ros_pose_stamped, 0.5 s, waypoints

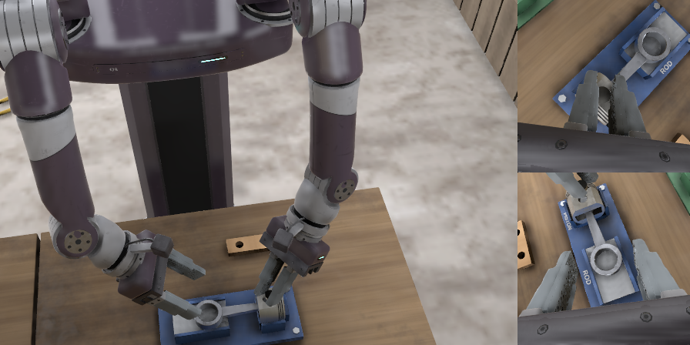R 475 -13 125, 14 67 -73, 98 -20 0, 60. L 482 110 98, 35 -48 -80, -81 -59 0, 17. Base. Camera 1012 3 1052, -63 11 -77, 17 99 0
right_pose: {position: {x: 0.4755, y: -0.0127, z: 0.1254}, orientation: {x: -0.721, y: -0.586, z: -0.287, w: 0.233}}
right_gripper: {position: 0.0605}
left_pose: {position: {x: 0.4821, y: 0.1100, z: 0.0982}, orientation: {x: 0.845, y: -0.432, z: 0.282, w: 0.141}}
left_gripper: {position: 0.0166}
base: {forward: 0.0000, left: 0.0000, turn_left: 0.000}

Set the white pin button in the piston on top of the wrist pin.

right_pose: {position: {x: 0.4761, y: -0.0122, z: 0.1252}, orientation: {x: -0.722, y: -0.587, z: -0.283, w: 0.232}}
left_pose: {position: {x: 0.4787, y: 0.1048, z: 0.0905}, orientation: {x: 0.845, y: -0.432, z: 0.282, w: 0.141}}
left_gripper: {position: 0.0000}
base: {forward: -0.0001, left: 0.0001, turn_left: 0.000}
